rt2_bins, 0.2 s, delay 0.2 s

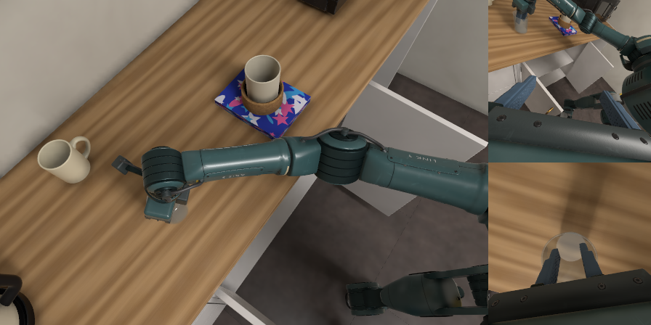R 660 -392 980, 24 -9 -97, -30 -95 2, 35. L 440 92 1197, -19 -84 -51, -97 9 21, 110. Camera 485 -162 1625, -1 -42 -91, -99 13 -5

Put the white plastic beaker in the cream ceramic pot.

0 115 113 158 128 128 128 162 128 128 128 128 128 128 0
